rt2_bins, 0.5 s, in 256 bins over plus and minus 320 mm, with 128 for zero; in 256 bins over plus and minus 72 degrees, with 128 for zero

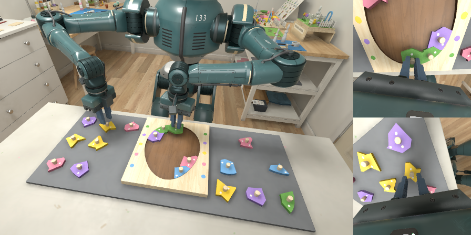R 406 -239 57, -1 0 -100, -97 24 1, 24. L 377 31 59, -1 0 -100, -22 -98 1, 12. Base. Camera 885 113 529, -75 -12 -65, -19 98 4

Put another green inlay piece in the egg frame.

0 128 128 120 128 128 128 198 128 128 124 128 128 127 254 128 128 128
